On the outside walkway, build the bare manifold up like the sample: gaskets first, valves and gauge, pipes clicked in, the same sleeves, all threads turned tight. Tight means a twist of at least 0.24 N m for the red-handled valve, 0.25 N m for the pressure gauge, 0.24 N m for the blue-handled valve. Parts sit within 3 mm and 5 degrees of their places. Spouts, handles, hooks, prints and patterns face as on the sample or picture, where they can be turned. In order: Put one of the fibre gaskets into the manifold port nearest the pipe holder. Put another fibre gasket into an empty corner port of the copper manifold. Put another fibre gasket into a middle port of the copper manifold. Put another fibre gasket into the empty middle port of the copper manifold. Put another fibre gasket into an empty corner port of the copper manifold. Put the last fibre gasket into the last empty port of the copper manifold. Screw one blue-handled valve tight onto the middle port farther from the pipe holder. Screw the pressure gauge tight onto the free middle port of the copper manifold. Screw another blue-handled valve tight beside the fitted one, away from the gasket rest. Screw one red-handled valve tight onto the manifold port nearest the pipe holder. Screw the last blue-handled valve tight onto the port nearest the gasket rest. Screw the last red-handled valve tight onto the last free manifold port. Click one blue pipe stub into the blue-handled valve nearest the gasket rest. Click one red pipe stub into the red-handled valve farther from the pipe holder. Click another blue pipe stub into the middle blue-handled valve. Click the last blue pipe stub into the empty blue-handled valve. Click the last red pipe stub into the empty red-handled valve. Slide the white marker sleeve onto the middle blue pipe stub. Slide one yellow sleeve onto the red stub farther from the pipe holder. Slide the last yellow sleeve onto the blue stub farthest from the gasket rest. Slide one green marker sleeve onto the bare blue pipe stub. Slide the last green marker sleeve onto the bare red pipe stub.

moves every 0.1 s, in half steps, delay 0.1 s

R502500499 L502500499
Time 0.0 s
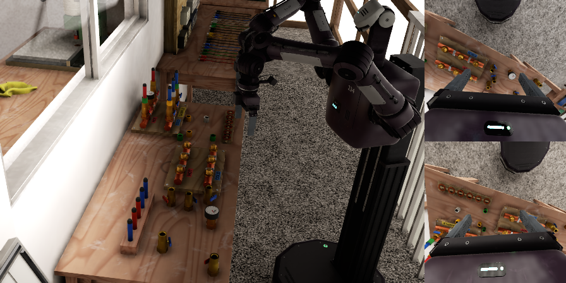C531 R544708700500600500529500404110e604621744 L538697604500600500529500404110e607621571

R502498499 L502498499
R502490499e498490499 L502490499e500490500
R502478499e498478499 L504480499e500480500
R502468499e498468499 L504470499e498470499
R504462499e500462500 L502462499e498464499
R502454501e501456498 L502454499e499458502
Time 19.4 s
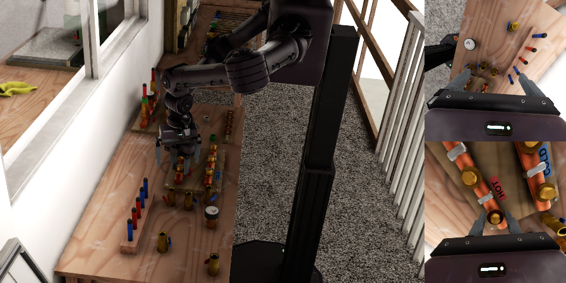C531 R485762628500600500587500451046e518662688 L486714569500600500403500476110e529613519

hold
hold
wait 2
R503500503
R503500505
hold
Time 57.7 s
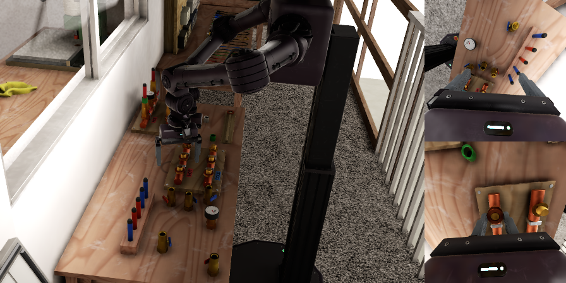C531 R490758673500600500600500490036e522656731 L486714569500600500403500476110e529613519

R502512501
hold
hold
R502502501500500500510
hold
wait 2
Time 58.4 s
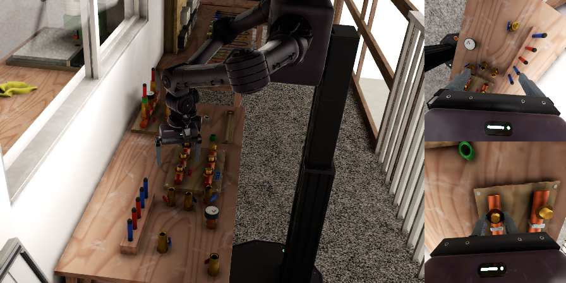C531 R490761673500600500600500490036e523657730 L486714569500600500403500476110e529613519

hold
hold
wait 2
R508470510
R514442524499500502506
R525448552e521466561
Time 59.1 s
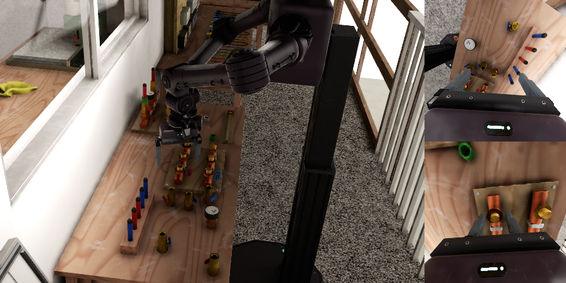C531 R490758673500600500600500490046e523656731 L486714569500600500403500476110e529613519

R540468581
R549482594
R549488596
R547494593
R550496592
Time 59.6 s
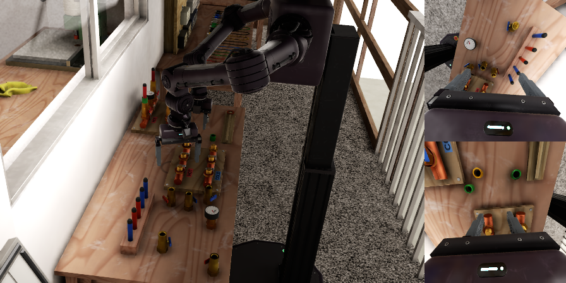C531 R500749694499600500600501490052e535648751 L486714570500600500403500476110e529613519

R550500592
R547502593
R547502593
R549504594
R549506594
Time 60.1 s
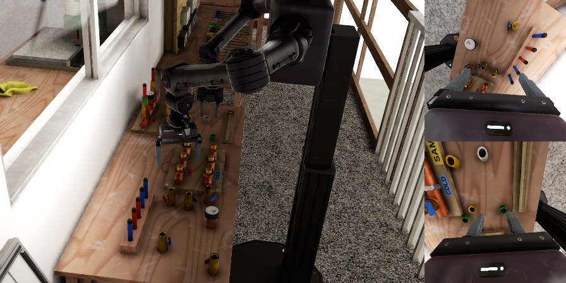C531 R513749719499600500600501490052e555638766 L486714570500600500403500476110e529612519

R549508594
R547508593
R548510592
R548514592
R548516592
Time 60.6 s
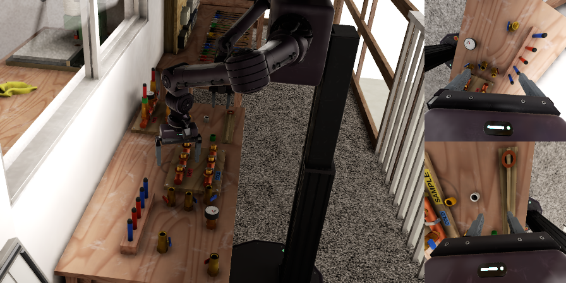C531 R526751745499600500600500490052e571628771 L486714570500600500403500476110e529612519

R546520591
R545524587
R536530568
R525532546
R513522522
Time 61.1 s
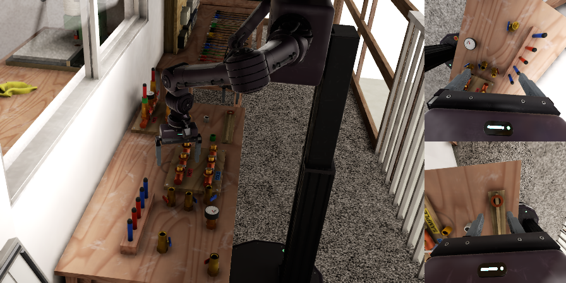C531 R537757768500600500600500490052e577624772 L486714570500600500403500476110e529612519

R505506505
hold
hold
hold
hold
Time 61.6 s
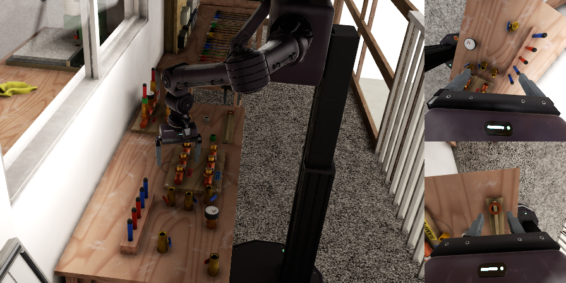C531 R539760771499600500600501490052e577625772 L486714570500600500403500476110e529612519

R502520501
R502540499
R501546498501500498500e471528494
R501540498e471526494
R498530499
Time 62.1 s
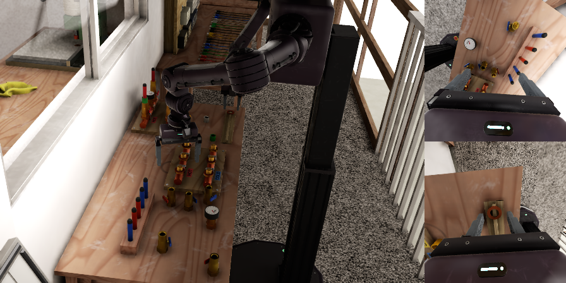C531 R539767771500600500600500490052e573630771 L486714570500600500403500476110e529613519

R502524499
R502514501
hold
hold
R501498498501500502481
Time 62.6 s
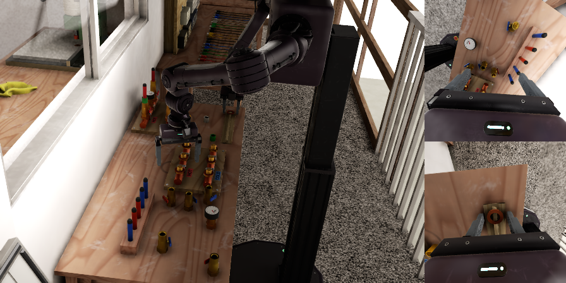C531 R539772771501600500600499490052e569634770 L486714570500600500403500476110e529613519

hold
R502500501500500500500
hold
hold
hold
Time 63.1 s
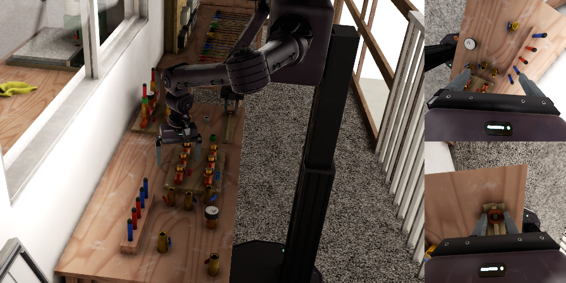C531 R539772771500600500600500490036e570633770 L486714570500600500403500476110e529613519

R502500499500500500496
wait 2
R498470485
R494442467
R487440439
R484454413
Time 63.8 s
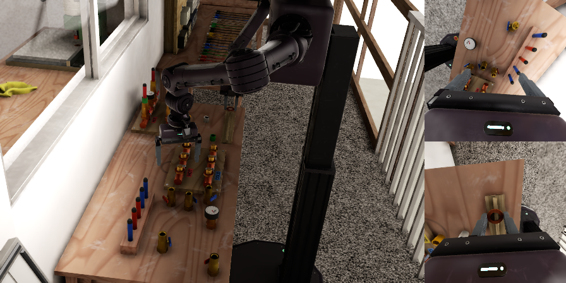C531 R538764767500600501599500490036e573629771 L486714570500600500403500476110e529613519

R481466400
R478476397
R478482397
R478484395
R478486395e453528490
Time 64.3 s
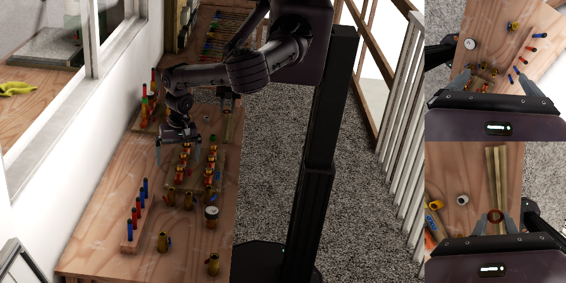C531 R532756739500600500600500490036e571629771 L486714570500600500403500476110e529613519

R478488395
R478492395
R481494393
R480494395
R478496395
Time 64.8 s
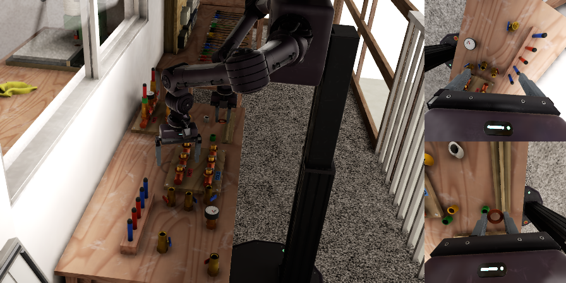C531 R526753710500600500600500490036e557639766 L486714570500600500403500476110e529613519

R478498395e425548447
R480498395e425546439
R478500397e430546429
R481502402e437542425
R483504415
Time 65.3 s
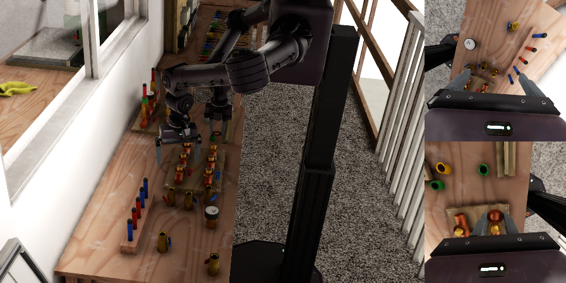C531 R519752681500600500600500490036e538653751 L486714570500600500403500476110e529613519

R488506435
R495504465
hold
R501500502
hold
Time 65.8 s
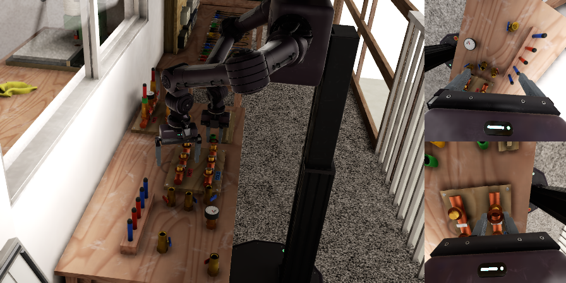C531 R517753670500600500600500490036e530658739 L486714569500600500403500476110e529613519

R502502501
R502514501
R504526501
R504528501
R502526501
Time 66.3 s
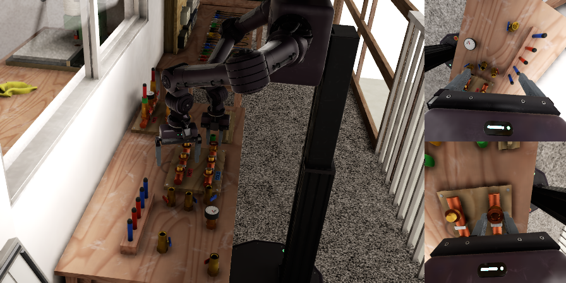C531 R517757670500600500600500490036e531659738 L486714569500600500403500476110e529613519

R502522501
R502516501
R502508501
hold
hold
R501502502500500500510
